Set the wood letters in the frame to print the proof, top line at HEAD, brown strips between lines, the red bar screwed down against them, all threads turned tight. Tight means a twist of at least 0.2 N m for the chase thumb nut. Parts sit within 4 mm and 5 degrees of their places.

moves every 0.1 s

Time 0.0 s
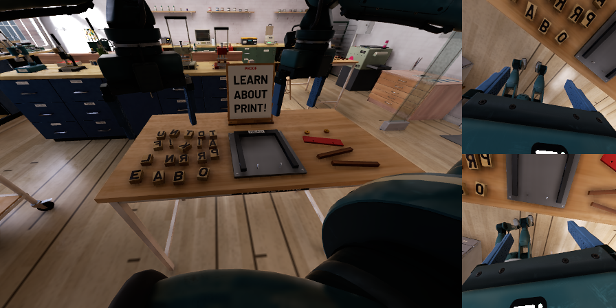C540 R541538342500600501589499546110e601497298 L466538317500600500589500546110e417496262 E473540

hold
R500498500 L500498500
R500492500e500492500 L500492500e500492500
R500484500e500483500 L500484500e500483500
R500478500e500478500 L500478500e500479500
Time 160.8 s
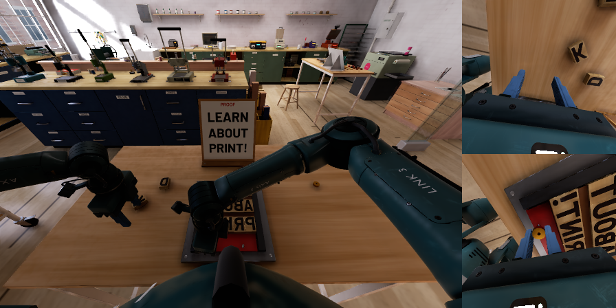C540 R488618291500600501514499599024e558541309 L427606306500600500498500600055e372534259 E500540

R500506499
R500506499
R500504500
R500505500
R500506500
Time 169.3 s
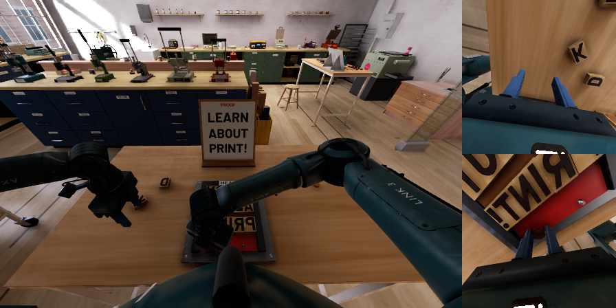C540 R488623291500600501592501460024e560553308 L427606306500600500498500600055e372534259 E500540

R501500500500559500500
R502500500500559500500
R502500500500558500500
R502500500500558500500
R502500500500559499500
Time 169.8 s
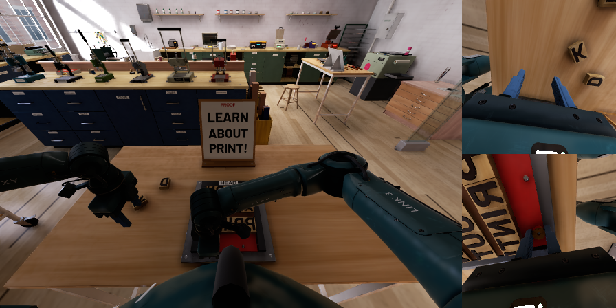C540 R488623291499600501493501400024e562561305 L427606306500600500498500600055e372534259 E500540

R502500499500559499500
R502500499500558500500
R502500499500558500500
R502500499499559500500
R501500498499559500500
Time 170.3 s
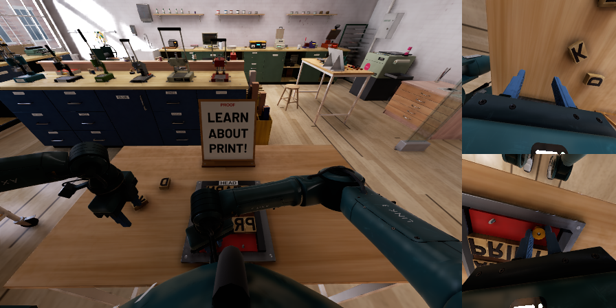C540 R488623291499600501407500464024e563570302 L427606306500600500498500600055e372534259 E500540

R501500498499558499500
R501500498499558500500
R501500498500558500500
R501500498499558500500
R500500498499554500500
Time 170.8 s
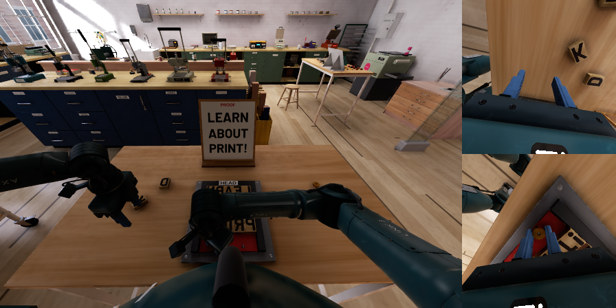C540 R488623291499600501426499568024e563580296 L427606306500600500498500600055e372534259 E500540

R500500498500546500500
R500500498500532500500
R500500498499514500500
hold
hold
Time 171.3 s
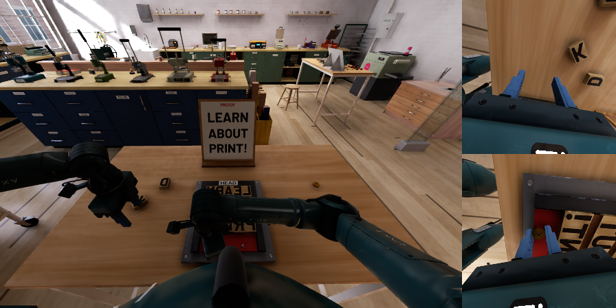C540 R488623291500600501467499594024e562585293 L427606306500600500498500600055e372534259 E500540

R500500499500499500510
R500500499500499500505
R500500499
hold
R500500500499491500500
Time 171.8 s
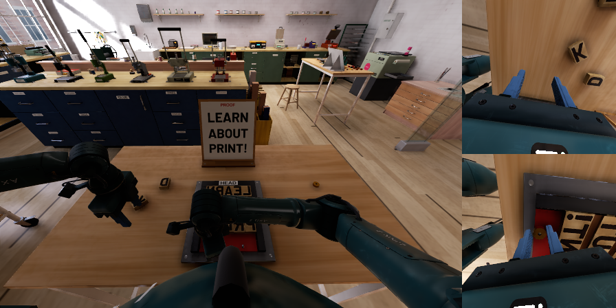C540 R488623291500600501467499594029e562585293 L427606306500600500498500600055e372534259 E500540

R500500500499475500500
R500500500500460500500
R500500500500449500500
R500500500500443500500
R500500501500442500500
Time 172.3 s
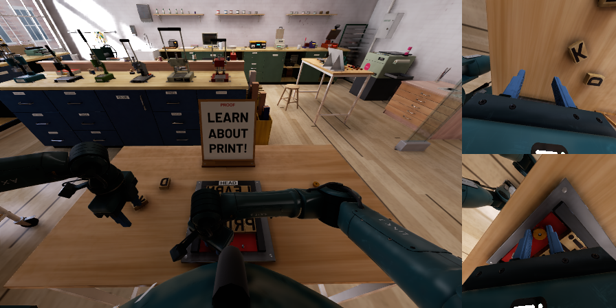C540 R489624291500600501410500543029e563577298 L427606306500600500498500600055e372534259 E500540

R500499500500442500500
R499499500500441500500
R499500500500441501500
R500500500500442500500
R501500500500442500500
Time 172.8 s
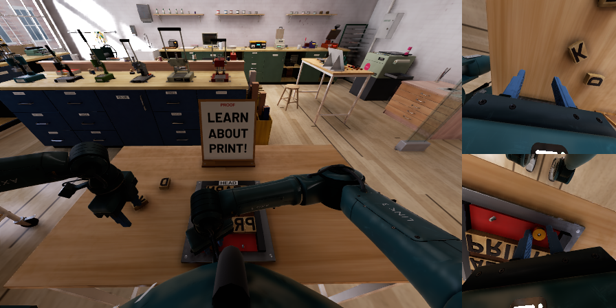C540 R488624291500600501422501437029e562567303 L427606306500600500498500600055e372534259 E500540

R500500500499441500500
R500499500500441500500
R500499500500442500500
R500500500500442500500
R500500501500442500500
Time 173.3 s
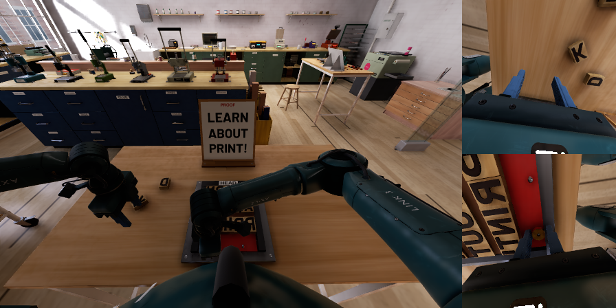C540 R488623291500600501522501403029e561558306 L427606306500600500498500600055e372534259 E500540

R500500500499441500500
R500500500499441500500
R500500500500442500500
R500499500500442500500
R500499500500441500500
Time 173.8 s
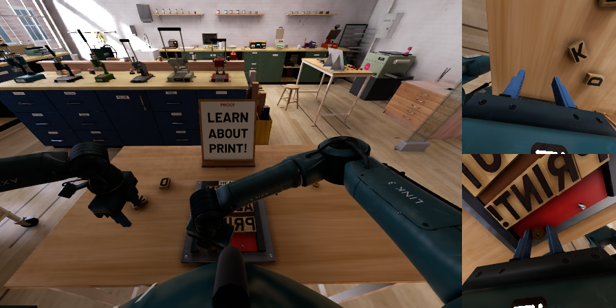C540 R488623291500600501597500478029e559551308 L427606306500600500498500600055e372534259 E500540

R500500500500441500500
R500500500500442500500
R500500500500442500500
R500500500500441500500
R500500500500441500500
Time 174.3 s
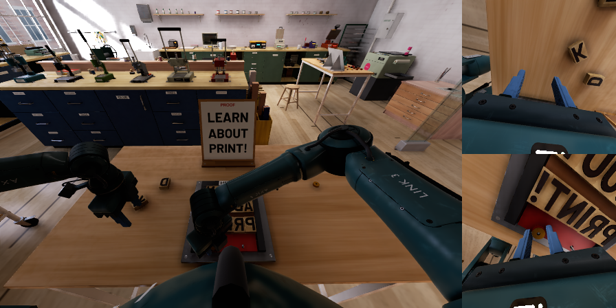C540 R488623291500600501562499578029e557545309 L427606306500600500498500600055e372534259 E500540

R500500500500446500500
R500500500500454500500
R500500500500468500487
R500500501500485499500
hold
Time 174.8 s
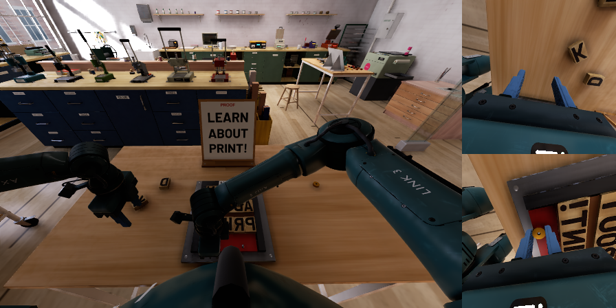C540 R488623291500600501496499600024e556542309 L427606306500600500498500600055e372534259 E500540

hold
R500500500500509500500
R500500500500525500491
R500500500500540500500
R500500500500551500500
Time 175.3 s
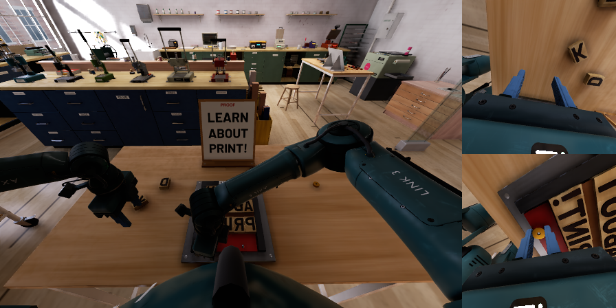C540 R488623291500600501530499595023e557544309 L427606306500600500498500600055e372534259 E500540

R500500500500557500500
R500500500500558500500
R500500501500558500500
R500500501500559500500
R500500501501559500500
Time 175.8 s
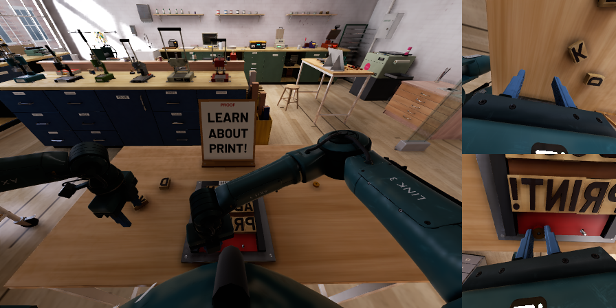C540 R488623291500600500599500516023e558549308 L427606306500600500498500600055e372534259 E500540

R501500501501559500500
R501500501500559500500
R501500501500558500500
R501500501500558500500
R502500500500559500500
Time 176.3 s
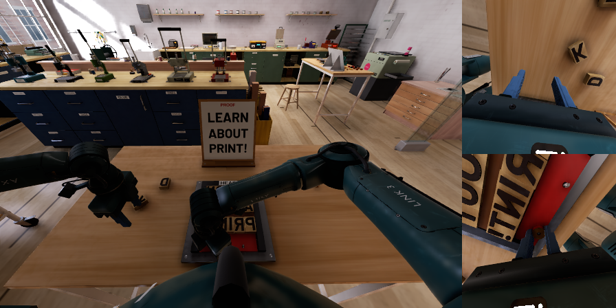C540 R488623291500600501558501418023e560556307 L427606306500600500498500600055e372534259 E500540

R502500500500559500500
R502500500500558499500
R502500500500558499500
R502500499500559499500
R502500499500559499500
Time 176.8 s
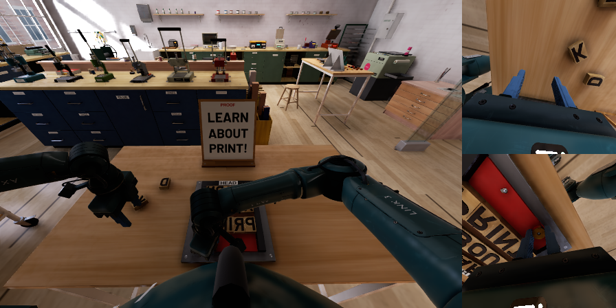C540 R488623291500600501452501413023e562563305 L427606306500600500498500600055e372534259 E500540

R502500499500559500500
R502500499500559500500
R502500498499558499500
R501500498499558500500
R501500498499558500500
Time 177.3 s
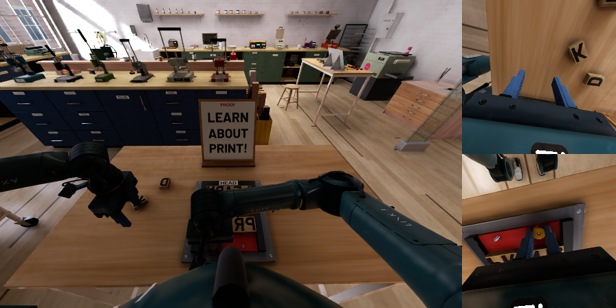C540 R488623291500600501400500495023e563573301 L427606306500600500498500600055e372534259 E500540

R501500498499558500500
R501500498499558500500
R500500498499554500500
R500500498499546500500
R500500498500532500500
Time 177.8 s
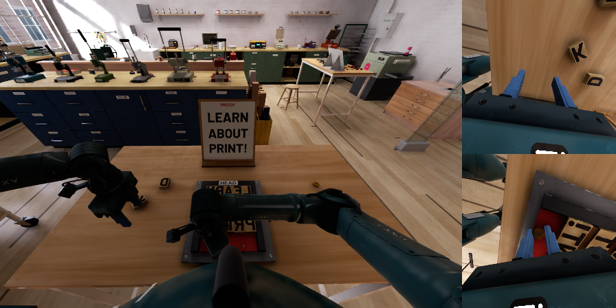C540 R488623291500600501447499585023e562582295 L427606306500600500498500600055e372534259 E500540

R500500498500514500500
hold
hold
R500500499499499500510
R500500499499499500507
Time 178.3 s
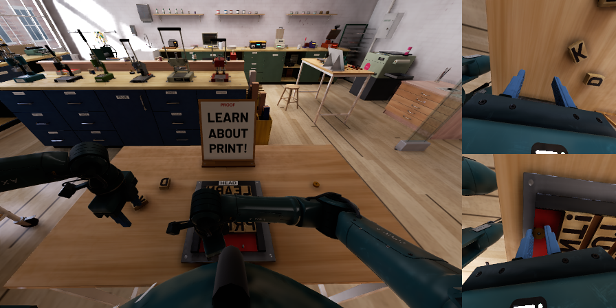C540 R489624291500600501465499594027e562584294 L427606306500600500498500600055e372534259 E500540

hold
R499500499500500500500
R500500500500497500500
R500500500500483500500
R500500500500467500500
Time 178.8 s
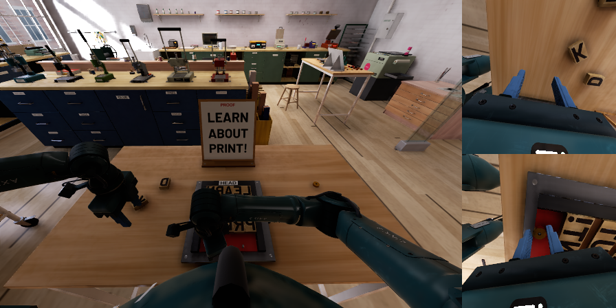C540 R489624291500600501460499592030e562583295 L427606306500600500498500600055e372534259 E500540

R500500500500454500500
R500500500500445501500
R500500500500442501500
R500500500500442500500
R500500500500442500500
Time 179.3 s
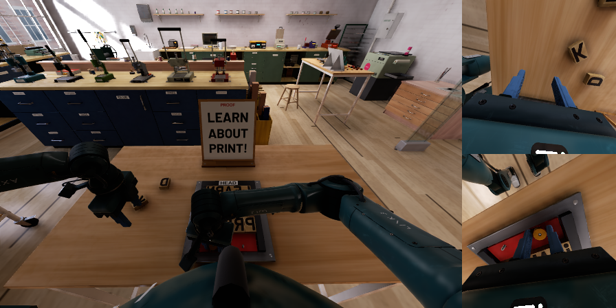C540 R488624291500600501400500509030e563573300 L427606306500600500498500600055e372534259 E500540

R500500500500441500500
R500499500500441500500
R500499500500442500500
R500500500500442500500
R500500501500441500500
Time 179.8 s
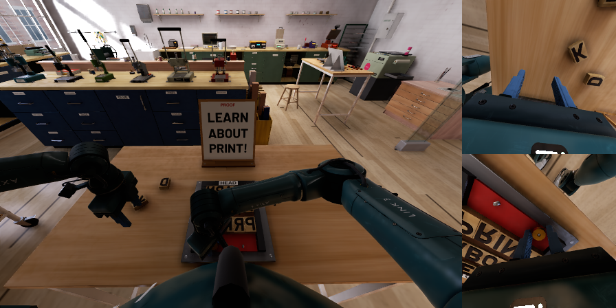C540 R488624291500600501448501414030e562563305 L427606306500600500498500600055e372534259 E500540

R500500500500441500500
R500500500500442500500
R500500500499442500500
R500500500499442500500
R500500500500441500500
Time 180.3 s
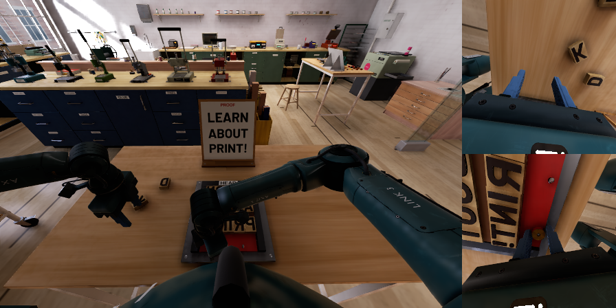C540 R488624291500600501554501416030e560555307 L427606306500600500498500600055e372534259 E500540

R500500500500441500500
R500499500500442500500
R500500501500442500500
R500500500500441500500
R500500500500441500500
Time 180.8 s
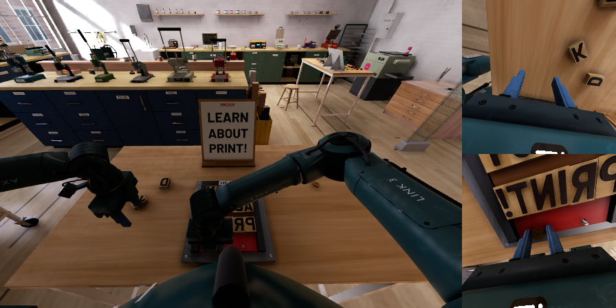C540 R488624291500600501599500513030e558549308 L427606306500600500498500600055e372534259 E500540

R500500500500441500500
R500500500500442500500
R500499500500442500500
R500500500500443500500
R500500500500450499500
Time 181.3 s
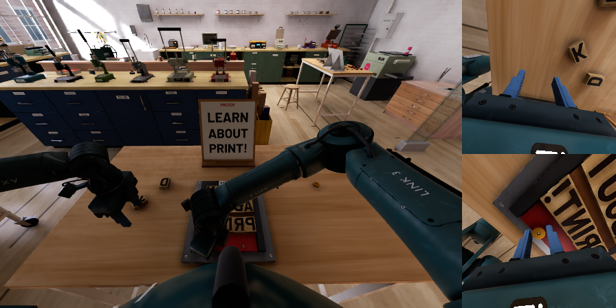C540 R488624291499600501533499594030e557543309 L427606306500600500498500600055e372534259 E500540

R500500500500459499487
R500500501500476500500
hold
hold
R500500500500503500500
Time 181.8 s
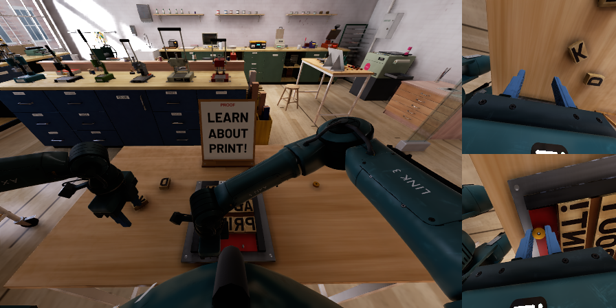C540 R488624291500600501494499600024e556542309 L427606306500600500498500600055e372534259 E500540

R500500500500516500490
R500500500500532500500
R500500500500546500500
R500500500500555500500
R500500500500558500500
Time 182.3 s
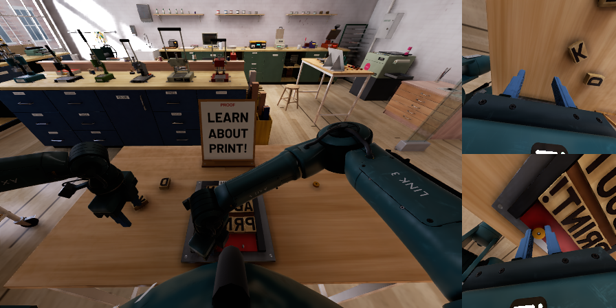C540 R488624291500600501557499582024e557545309 L427606306500600500498500600055e372534259 E500540

R500500501500559500500
R500500501500559500500
R500500501500559500500
R501500501500558500500
R501500501500558500500
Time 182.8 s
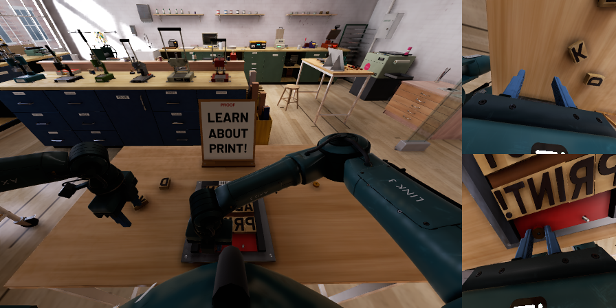C540 R488624291500600501599500484024e559550308 L427606306500600500498500600055e372534259 E500540

R501500501500559500500
R501500501500559500500
R502500501500559500500
R502500500500559500500 L500500500
R502500500500558499500
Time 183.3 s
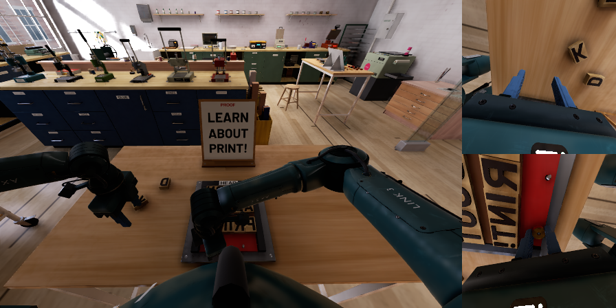C540 R488624291499600501539501408024e561557307 L427606306500600500498500600055e372534259 E500540

R502500500500558499500
R502500500500559499500
R502500499500559499500
R502500499500559499500
R502500499500558499500
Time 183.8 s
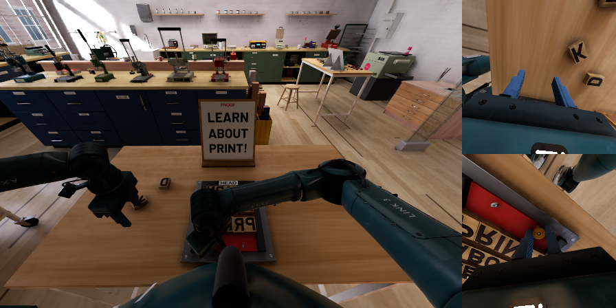C540 R488624291499600501426500433024e562566304 L427606306500600500498500600055e372534259 E500540

R502500498499558499500
R502501498499559500500
R501501498500558500500
R501501498500558500500
R501501498499559500500
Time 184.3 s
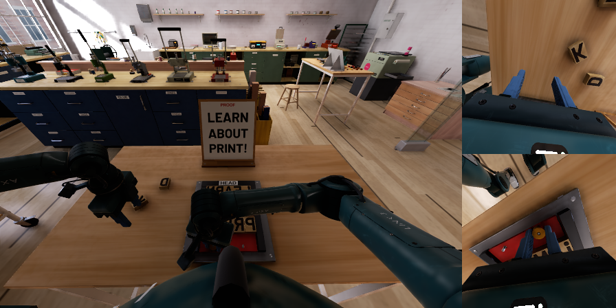C540 R488624292500600502407499537024e563575299 L427606306500600500498500600055e372534259 E500540

R500501498499557500500
R500501498499550500500
R500501498499540500500
R500500498499522500500
R500500498499507500500
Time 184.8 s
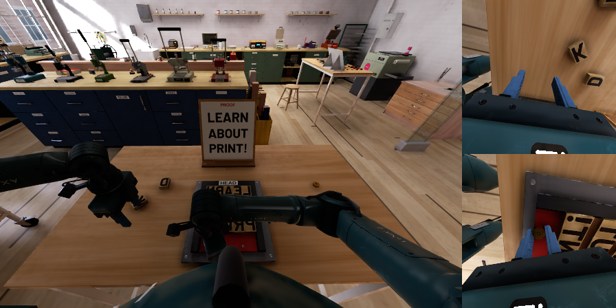C540 R488624291500600501463499593024e562583294 L427606306500600500498500600055e372534259 E500540

hold
hold
R500500499499499500510
R500500499499499500505
R500500499500497500500
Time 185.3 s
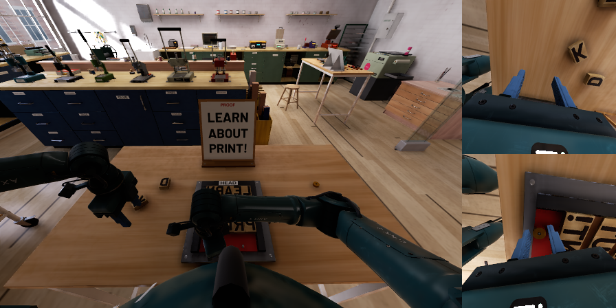C540 R489624291500600501464499593030e562583294 L427606306500600500498500600055e372534259 E500540

R500500500500484500500
R500500500500467500500
R500500500500454500500
R500500500500446500500
R499500500500442500500
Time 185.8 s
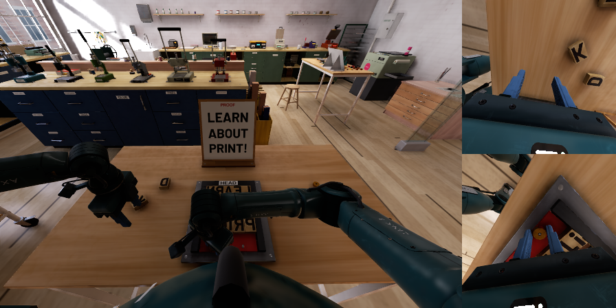C540 R489624291500600501414500551029e563577298 L427606306500600500498500600055e372534259 E500540

R499500500500441500500
R500500500500442500500
R500500500499442500500
R500499500499441500500
R500499501500441500500
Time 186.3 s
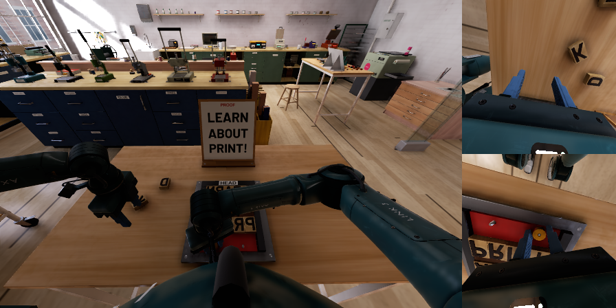C540 R488624291500600501417501444029e562567303 L427606306500600500498500600055e372534259 E500540

R500500500500442501500
R500500500500442501500
R500500500500442500500
R500500500500441500500
R500500501500441500500
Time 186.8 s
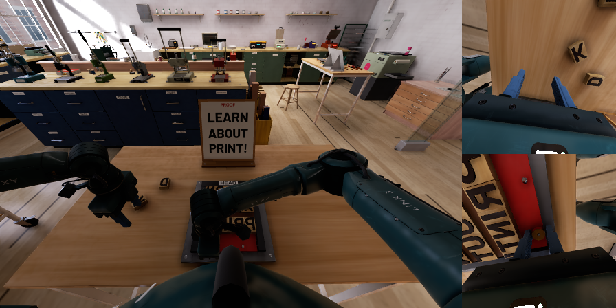C540 R488624291500600501514501401029e561558306 L427606306500600500498500600055e372534259 E500540

R500500500500442500500
R500500500500442500500
R500499500500441500500
R500500500500441500500
R500500500500442500500
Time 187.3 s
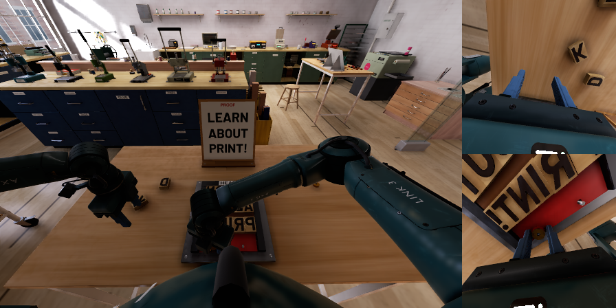C540 R488624291499600501595501469029e559551308 L427606306500600500498500600055e372534259 E500540

R500500500500442499500
R500500500500441500500
R500500500500441500500
R500499500500442500500
R500500500500442500500
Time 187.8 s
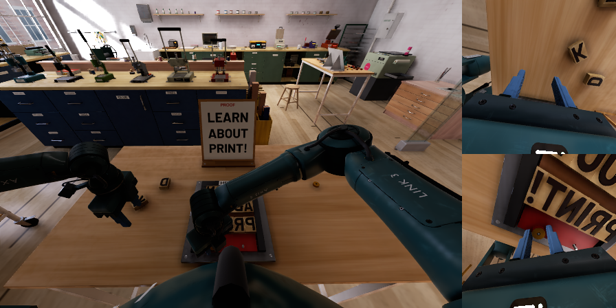C540 R488624291500600501569500572029e557545309 L427606306500600500498500600055e372534259 E500540

R500500500500443500500
R500500500500450500500
R500500500500460499487
R500500500500477500500
R500500500500492500500
